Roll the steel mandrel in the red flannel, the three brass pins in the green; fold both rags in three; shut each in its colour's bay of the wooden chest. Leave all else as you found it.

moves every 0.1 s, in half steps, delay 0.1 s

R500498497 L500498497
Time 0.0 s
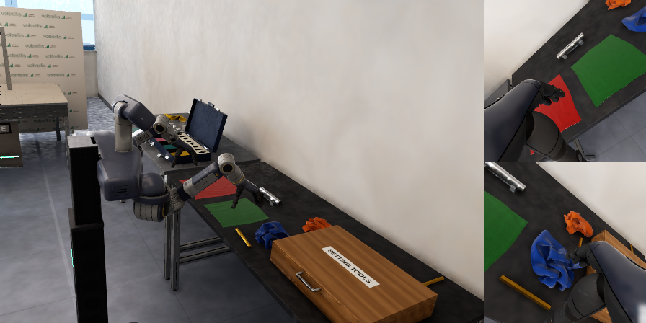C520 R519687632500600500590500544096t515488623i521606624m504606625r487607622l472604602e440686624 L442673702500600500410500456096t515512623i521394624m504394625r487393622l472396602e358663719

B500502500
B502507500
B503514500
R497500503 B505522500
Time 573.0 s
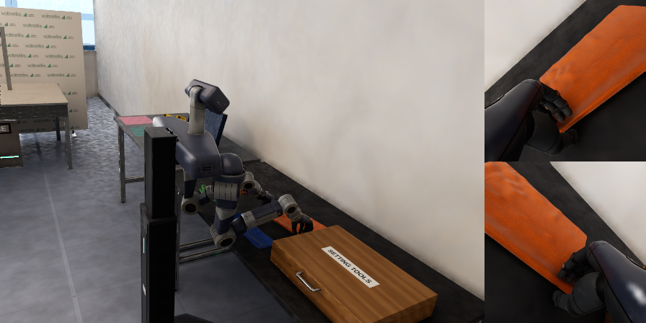C520 R585728647506600505574492567016t515530624i521561626m504562626r487562621l473564609e496709605 L550728692506600505416508447018t515470624i521437625m504438625r487438622l472436609e455715681

R501500501t500504500i500494500m500494500r500495500l500495500 Li500504500m500505500r500505500l500505500
R501498501t500504500i500494500m500494500r500495500l500495500 L501500501t500496500i500504500m500505500r500506500l500505500
R503498500t500504500i500494500m500494500r500495500l500495500 L501500501t500496500i500505500m500505500r500506500l500505500
R503500500t499504500i500494499m500494499r500495500l500495500 L501498501t500496500i500505500m500505500r500506500l500505500
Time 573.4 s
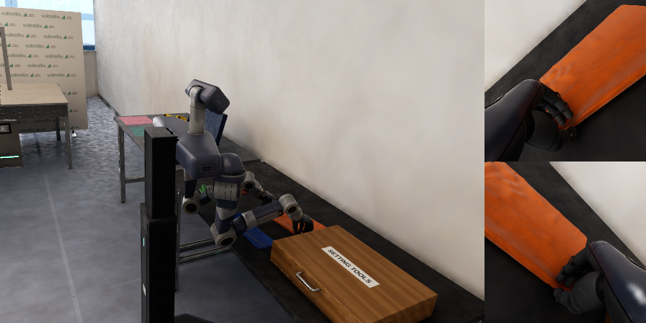C520 R585728648507600505574492567005t516535624i521554626m504555626r487556622l472558609e497709606 L551728693507600505416508447009t515466624i521442625m504444626r487445622l472442609e455714682

R501500501t499504500i500493498m500494499r500495500l500495500 L503500503t500496500i500505500m500506500r500506500l501505500
R501500501t500505500m500494500r500495500l500495500 Lt500496500i500505500m500506500r500505500l501506500
Rt500506500r500495500l500495500 Lt500496500i500505500m500505500
Rt500506500r500496500 L499502499t500494500i500506499
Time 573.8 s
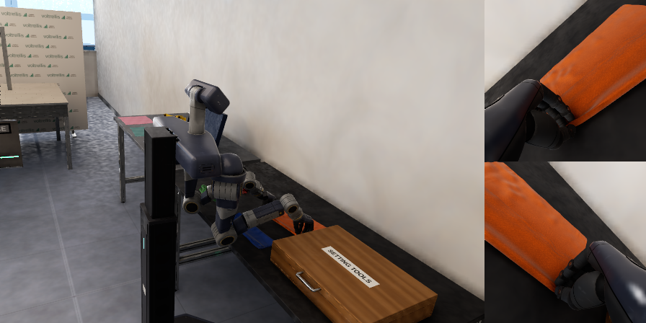C520 R586728648507600505574492567000t515538625i521548625m504548626r487550622l472552609e497708607 L552728693507600505416508447000t515463625i521447626m504451626r487452622l472449609e456714682

Rt500507499 Lt500493499i500506498
Rt500508499 L499502499t500493498m501503498
Rt501508497m500498498 Lt501485495i499510497m501506497
Rt502515494i499494497m500496497 Lt502478491i498513495m501508496
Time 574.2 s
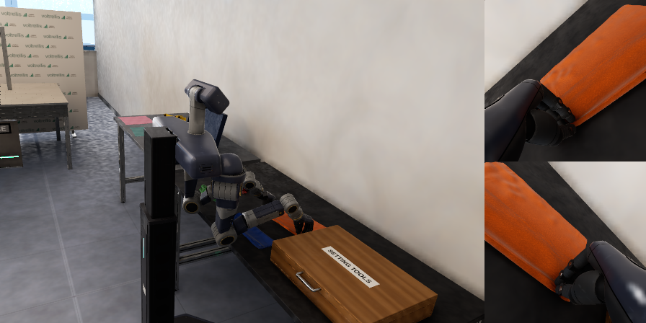C520 R586728648507600505574492567000t514541626i521549625m504548626r487547622l472549609e497708607 L552728693507600505416508447000t516463625i522448626m504451626r487453622l473451609e456714682

Rt503521491i498490496m501494497 L499500499t502476491i498514495
Rt503521491m501493497
R499500499i498488495
hold
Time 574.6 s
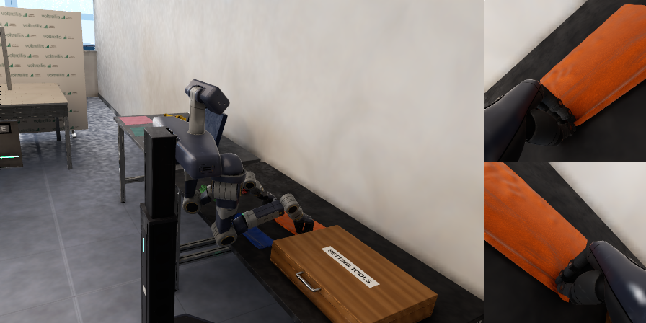C520 R586728648507600505574492567000t514544624i520551626m505547625r487547622l472549609e497708607 L552728693507600505416508447000t516461625i522449626m504453626r487453622l473451609e456714682

Ri500487495
Li497514494
R499498499 L500498500
R500494500m500495497 L500494500t502478491
R500488500t503519492 L500488500500498500500i501515494
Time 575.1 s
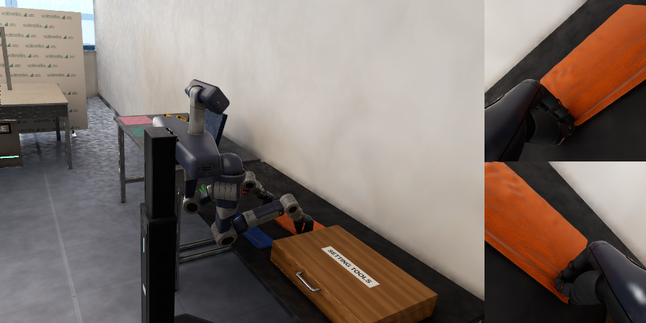C520 R586728648506600505574492567000t515545624i522550626m504546625r487547622l472549609e497708607 L552728694506600505416508447000t515460625i518448626m504453625r487453622l473451609e456714683

R500482500499500501500 L500482500499498501500
R501478501t503519492 L500480500
R501478501 L501478501
R500482500 L503480500
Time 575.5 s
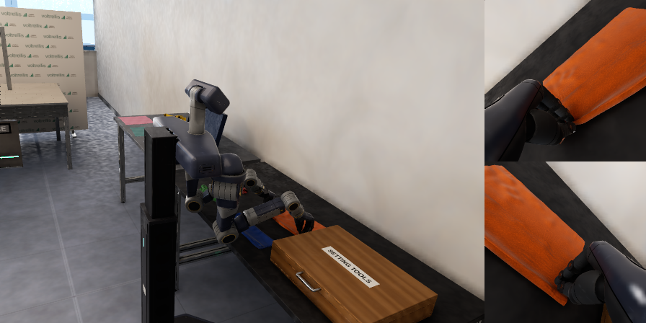C520 R587724649506600504574493567000t514545624i522550626m504546625r487547622l472549609e499707610 L552724694506600505416507446000t517460625i519448626m504454625r487453622l473451609e459713686

R500486500t501498501i499500500m500504500r500504500l500504500 L501486499
R500490500 L499492499
hold
Rt501502499i499498499
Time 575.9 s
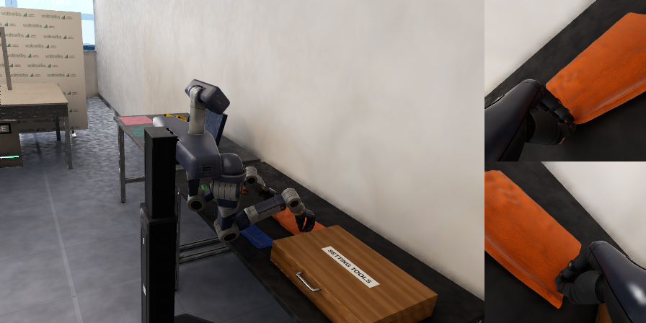C520 R587722649506600504574493567000t514543625i522552626m504549625r487550622l472552609e499706611 L553722694506600505416507446000t517460625i519448626m504454625r487453622l473451609e461713687

Rt501502499 L499498499
hold
Rt501504499i500497499
hold
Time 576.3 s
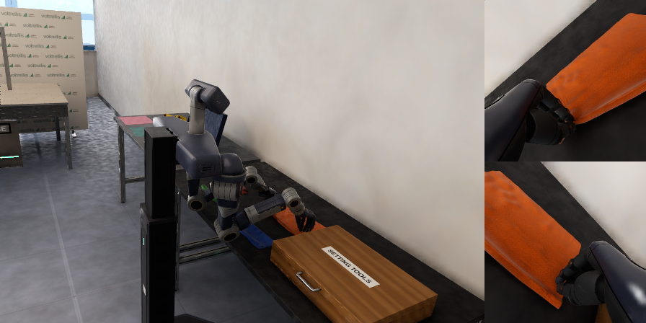C520 R587722649506600504574493567000t514543624i521552626m504550625r487551622l472553609e499706611 L553722694506600505416507446000t517460625i519448626m504454625r487453622l473451609e461713687

hold
Rt501503499
hold
Rt501502499i499497499
hold
Rt501503499
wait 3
Ri500498499
Rt501503499
Rm501499499
hold
Ri500497499
Rt501504499
Rt501500499i500501500m500502500r500503500l500503500
R497500497t500490500i501510501m500507500r500511501l499507500
R496502496501500499500t500481500i501515501m500517501r500515500l500514500
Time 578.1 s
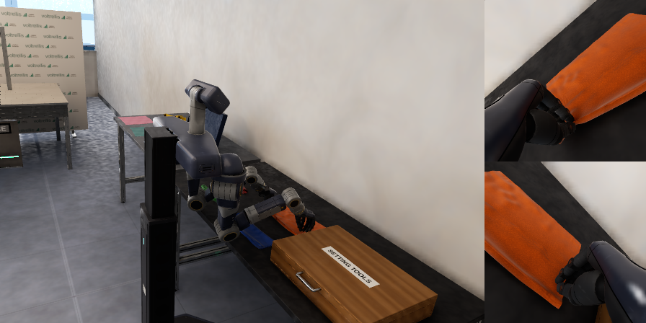C520 R587722649506600504574493567000t514543624i522553626m504551625r487552622l472554609e499706611 L553722694506600505416507446000t517460625i519448626m504454625r487453622l473451609e461713687

R494502495503500497500t500480500i500516500m500514500r500517500l500517500
R494500495503500497500i499512499m500512500
R494500495503500497500t500494500m500507500l501507500
R494502498503500497500
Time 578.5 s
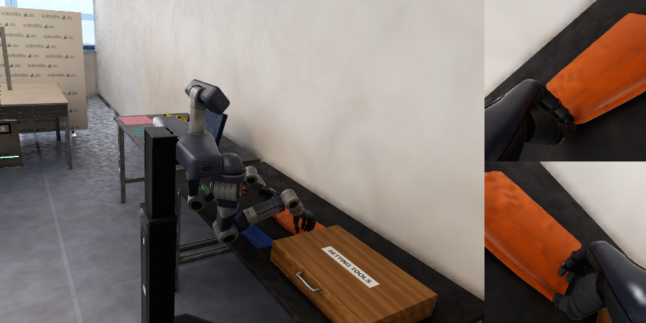C520 R586722648507600506574491567029t514524624i522569626m504566625r487569622l472571609e498707609 L553722694506600505416507446000t517460625i519448626m504454625r487453622l473451609e461713687

R496502499503500497500t501500501i499500500
R497500497
Ri500499500
hold
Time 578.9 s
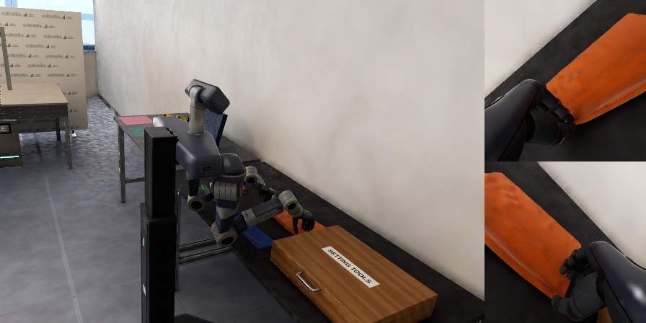C520 R585723648509599507573488567033t515522625i521571626m504571625r487571622l473573609e497708607 L553722694506600505416507446000t517460625i519448626m504454625r487453622l473451609e461713687

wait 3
R499502499
R499506499
R499512499
R499514499
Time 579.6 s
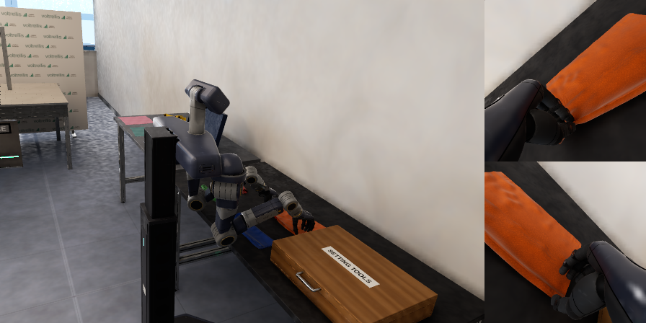C520 R586724648509599507573488567033t515523625i521571626m504571625r487571622l473573609e497709606 L553722694506600505416507446000t517460625i519448626m504454625r487453622l473451609e461713687

R499514499
R499514499
R499512499
R499508499500500497500
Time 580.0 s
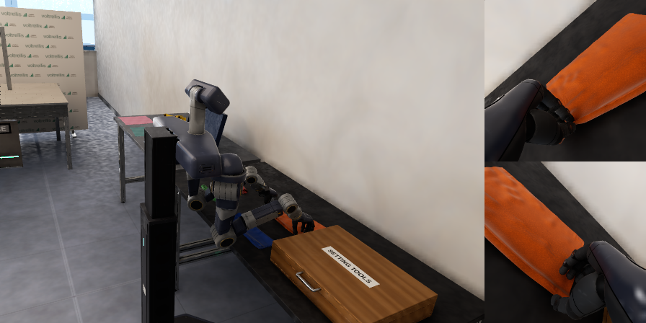C520 R586727648509599507573488567033t515523625i521571626m504571625r487571622l473573609e496710604 L553722694506600505416507446000t517460625i519448626m504454625r487453622l473451609e461713687

hold
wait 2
R499502499
R499504499
hold
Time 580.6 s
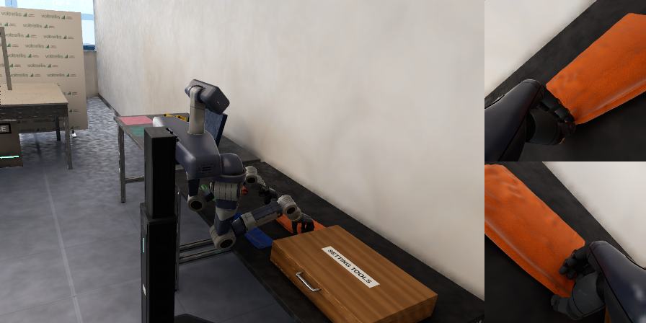C520 R585728648510599507573488567033t515523624i521571626m504571625r487571622l473573609e496710603 L552722694506600505416507446000t517460625i519448626m504454625r487453622l473451609e461713687

Rt500501499
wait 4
Rt500504501i500494500m500495500r500494500l500496500
hold
Ri500494500m500495500r500494500l500496500
Rt500505500i500494500m500495500r500494500l500495500
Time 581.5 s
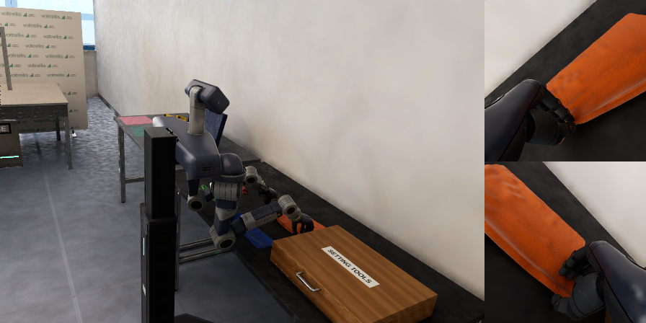C520 R585728648510599507573488567027t515524625i521566626m504567626r487566622l473570610e496710603 L552721694506600505416507446000t517460625i519448626m504454625r487453622l473451609e461713687

Rt500506500i500494500m500495500r500494500l500495500
R501502499t500506500i500494500m500495500r500494500l500494500
Rt500506500i500494500m500494500r500494500l500494500
Rt500506500i500494500m500494500r500494500l500494500
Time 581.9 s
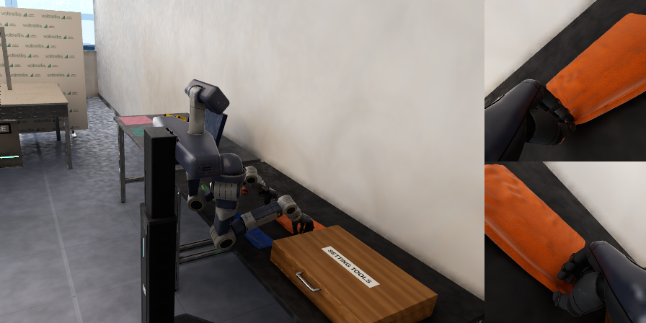C520 R586728648510599507573488567015t515530625i521559626m504561626r487559622l472564610e496710603 L553722694506600505416507446000t517460625i519448626m504454625r487453622l473451609e461713687

Rt500506500i500494500m500494500r500494500l500494500
R499502499t500506500i500493500m500494500r500494500l500494500
Rt500507500i500493499m500494500r500494500l500494500
Rt500507499i500494498m500494499r500494499l500494500
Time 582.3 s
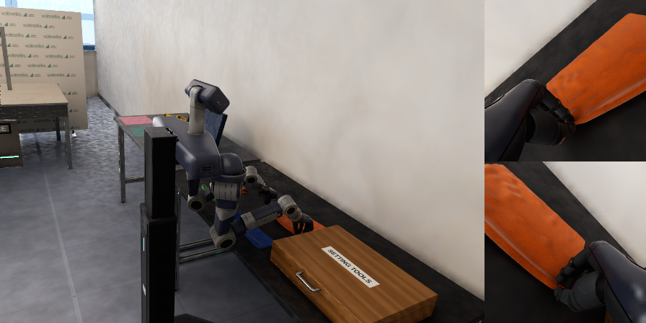C520 R586728648510599507573488567002t515536625i521552626m504554626r487552622l472556610e496710603 L552722694506600505416507446000t517460625i519448626m504454625r487453622l473451609e461713687

R499502499t500508499m500494499l500494499
Rt500508499
Rt501511497i499495499m500498499
Rt502519493i498491497m500496497
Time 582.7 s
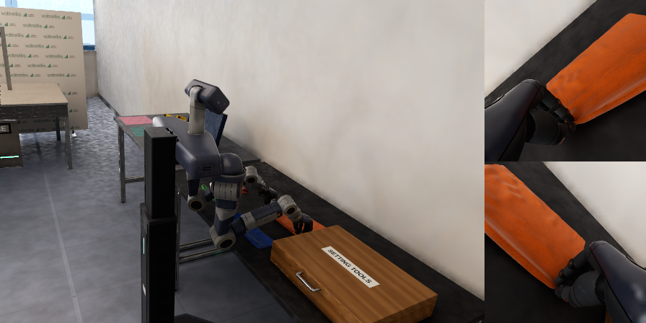C520 R585728648510599507573488567000t514538626i522550625m504550626r487547621l472549609e496710603 L552722694506600505416507446000t517460625i519448626m504454625r487453622l473451609e461713687

Rt503525489i498487495m500494496
Rt503524490
R499504499t503519492
Rt504516493
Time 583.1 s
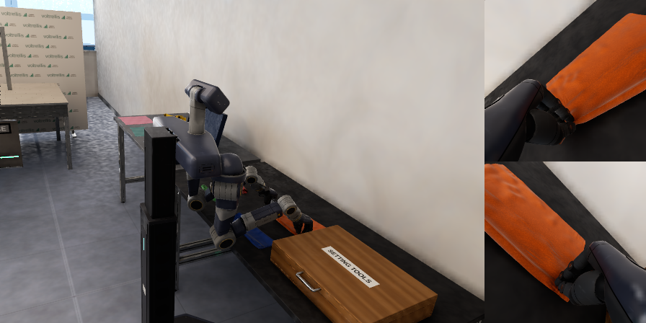C520 R586728648510599507573488567000t513547623i522548625m504547624r487547621l472549609e496710603 L553722694506600505416507446000t517460625i519448626m504454625r487453622l473451609e461713687

hold
R501500499
R503502500
hold
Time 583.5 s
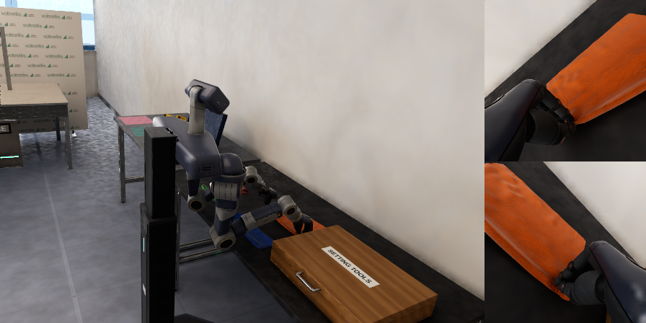C520 R586728648510599507573488567000t513547623i522548625m503548624r487547621l472549609e496710603 L552722694506600505416507446000t517460625i519448626m504454625r487453622l473451609e461713687

hold
hold
R500502500
hold
R500504500
hold
R499502499
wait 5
R499498499
R499496501499498501500
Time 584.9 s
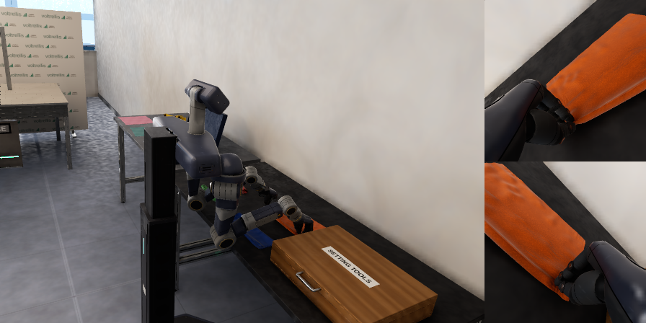C520 R586728648510599507573488567000t513547623i522548625m503548624r487547621l472549609e496710603 L552722694506600505416507446000t517460625i519448626m504454625r487453622l473451609e461713687

R499490501499498504500
R497486500
R497484500499498501500
R497484500499498501500
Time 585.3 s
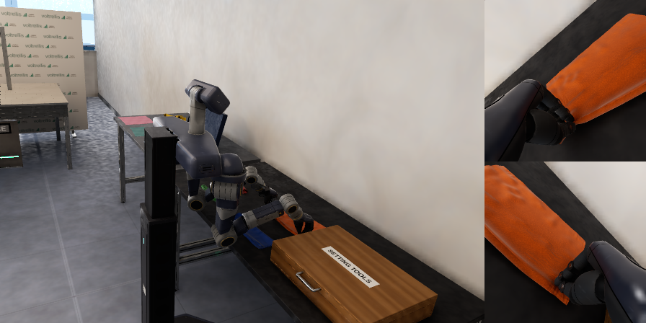C520 R586726649508599506573490568000t513547623i522548625m503548624r487547621l472549609e497709606 L553722694506600505416507446000t517460625i519448626m504454625r487453622l473451609e461713687

R499486501499498501500
R499490499
R499494499t502499501i499500500m501502501r500504500l501504500
hold
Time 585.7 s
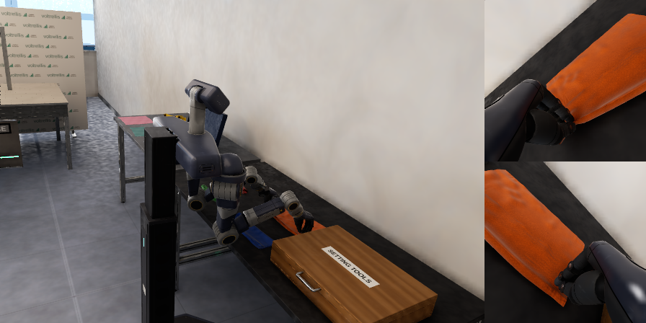C520 R586724649507600505572491569000t513547623i522548625m503548624r487547621l472549609e498708608 L553722694506600505416507446000t517460625i519448626m504454625r487453622l473451609e461713687

Rt502499501
Rt501499500i499498499m500501500
Rt501498500i500499499m499501500
hold
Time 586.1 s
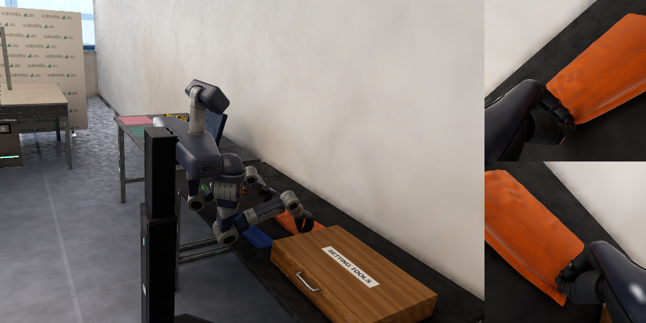C520 R586724649507600505572491569000t514546624i522552626m504550625r487551621l473553609e498708608 L553722694506600505416507446000t517460625i519448626m504454625r487453622l473451609e461713687

Rt500499499i500498499
Rt500500499
R499498499500500503500t500497500i501500500m499503501r500502501l499502501
R497498500t500488501i501509501m498512502r500509501l499508501
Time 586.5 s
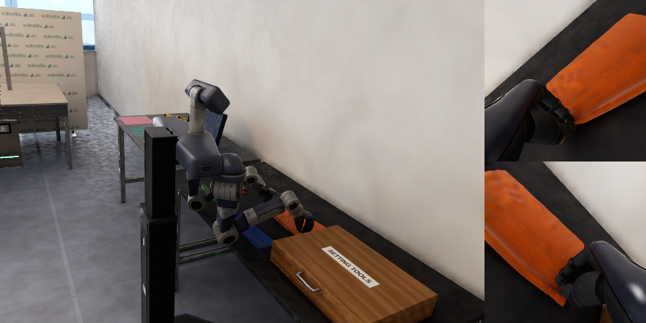C520 R586724649507600505572491569000t514545622i522552626m503550625r487551621l473553609e499708608 L553722694506600505416507446000t517460625i519448626m504454625r487453622l473451609e461713687

R497498503499498501500t500478502i501516502m499516502r500517501l498515501
R496498504497496503500t500479501i500519501m500520501r501514500l500514500
R496498504497496503500i499514500m501512499r501508499
R496498504497498503500t501494500i498506499m501507499r500506499l501507499
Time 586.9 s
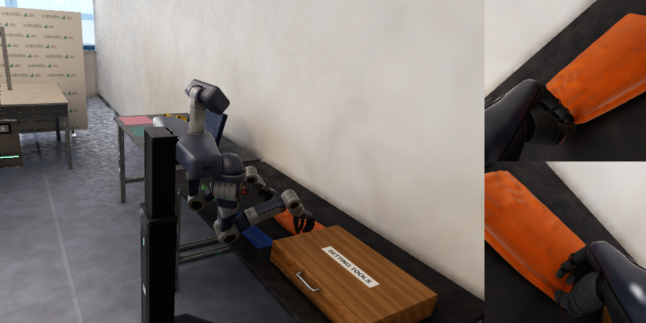C520 R585724650504600504571494570028t514525624i523568627m502568627r488566622l471568610e500707610 L553722694506600505416507446000t517460625i519448626m504454625r487453622l473451609e461713687

R496498504497498503500m501501499
R496498504497498503500t501500500i499499499
R497498503497498503500
R497498503497498503500t501501500m501499499
